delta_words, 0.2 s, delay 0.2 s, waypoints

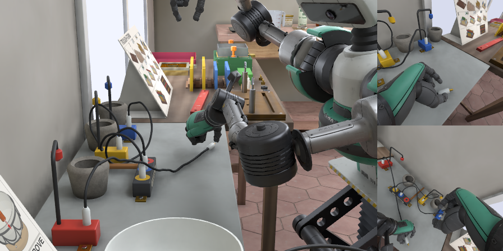R -4 120 1271, 0 100 0, -98 0 -18, 16, tips 15 25 124, 16 68 126, 6 44 74, -10 41 66, -21 39 60. L 52 453 1317, 27 78 57, 90 0 -43, 16, tips 15 -26 125, 15 -68 125, 6 -44 74, -9 -40 66, -21 -39 59. Base. Camera 1343, 0 30 95, 100 1 0

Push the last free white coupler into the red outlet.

R up 1 tipaway 0 close 1t500500500i499500500m500500499r500499498l500500500 L right 1 down 25 away 1 cw 2 close 1t500499500i500500500m500500500r500499500l500500500 B500499500
